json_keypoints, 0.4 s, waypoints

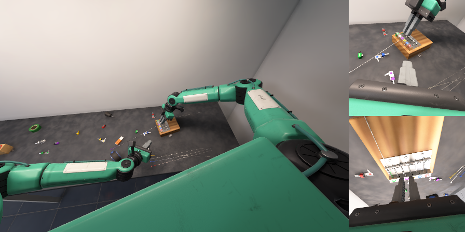R 601 -126 83, 0 47 -88, -100 1 0, 10. L 460 -7 114, 65 -60 -47, -68 -73 0, 0. Base. Head -22 51. Camera 126 -29 749, 57 -23 -78, -38 -93 0
{"right": {"points": [600.0, -183.0, 189.1, 615.6, -126.7, 83.3, 585.6, -126.3, 83.3]}, "left": {"points": [382.0, 65.2, 170.4, 452.7, -14.4, 114.1, 466.3, 0.2, 114.1]}, "base": [0.0, 0.0, 0.000], "head": [-0.386, 0.898]}

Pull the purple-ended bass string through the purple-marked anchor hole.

{"right": {"points": [600.5, -194.9, 168.8, 615.9, -131.1, 67.2, 585.9, -130.7, 67.3]}, "left": {"points": [381.9, 65.6, 170.0, 452.7, -14.1, 114.0, 466.4, 0.5, 114.0]}, "base": [0.1, -0.3, 0.000], "head": [-0.380, 0.893]}
